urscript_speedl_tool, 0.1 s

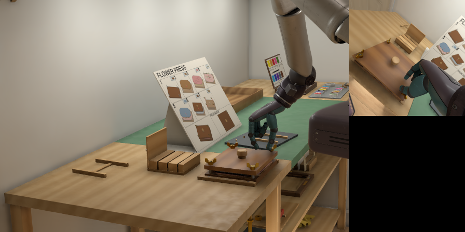R 242 443 1541, -2 99 -12, -97 1 25, 12, tips 17 26 126, 16 62 125, 7 44 74, -10 40 66, -21 39 59. Base. Camera 505, -1 22 98, 100 4 0

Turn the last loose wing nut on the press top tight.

speedl(in_tool([0.081, -0.060, -0.047, 0.13, -0.21, -1.42]), a=5)
rq_move(242)
set_thumb([0.000, 0.000, 0.000])
set_index([0.000, 0.000, 0.000])
set_middle([0.000, 0.000, 0.000])
set_ring([0.000, 0.000, 0.000])
set_little([0.000, 0.000, 0.000])
set_base([0.000, 0.000, 0.00])
